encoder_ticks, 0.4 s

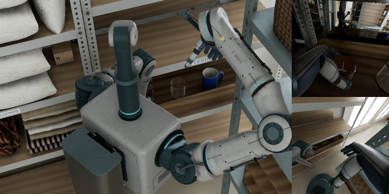R joints 154 47 79 115 102 97 -134, 337 -19 1243, -28 32 -91, 96 7 -27, 93, tips 15 -10 122, 21 103 119, 4 105 123, -13 105 119, -28 102 98. L joints 79 7 -15 74 22 48 55, 542 451 610, 67 -1 -74, -5 -100 -3, 77, tips 15 4 122, 21 -94 122, 4 -83 123, -12 -80 120, -27 -85 105. Torso joints 788. Camera -529 -665 2187, 48 50 -72, 68 -73 -5
3804,2583,2945,3361,3205,3147,528,93,15,-10,122,21,103,119,4,105,123,-13,105,119,-28,102,98,2947,2128,1877,2886,2302,2590,2671,77,15,4,122,21,-94,122,4,-83,123,-12,-80,120,-27,-85,105,788

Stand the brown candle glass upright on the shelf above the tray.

3805,2585,2945,3363,3205,3148,527,93,15,-10,122,21,103,119,4,105,123,-13,105,119,-28,101,98,2967,2114,1875,2920,2304,2616,2673,55,16,-25,121,20,-72,123,4,-79,122,-12,-79,120,-27,-82,107,788
